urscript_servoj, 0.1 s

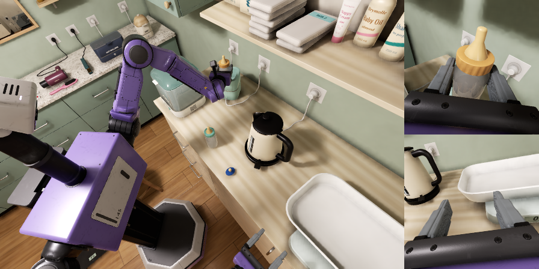R joints 70 51 93 100 10 0 66, 629 -64 144, 63 75 -18, 76 -64 0, 72. L joints 160 26 -24 114 -98 -83 -14, 417 658 258, 8 98 -18, 100 -9 0, 55. Torso joints 761. Camera 555 -156 878, -24 54 -81, 97 17 -18
servoj([1.2208, 0.8922, 1.6244, 1.7423, 0.1706, -0.0041, 1.1434]) # right
rq_move(59) # right
servoj([2.7845, 0.4588, -0.4262, 1.9982, -1.7124, -1.4480, -0.2391]) # left
rq_move(105) # left
set_torso([0.761])

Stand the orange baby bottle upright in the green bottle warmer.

servoj([1.2202, 0.8926, 1.6250, 1.7438, 0.1700, -0.0026, 1.1428]) # right
servoj([2.7091, 0.4563, -0.5465, 1.8687, -1.8256, -1.2370, -0.2858]) # left
rq_move(132) # left
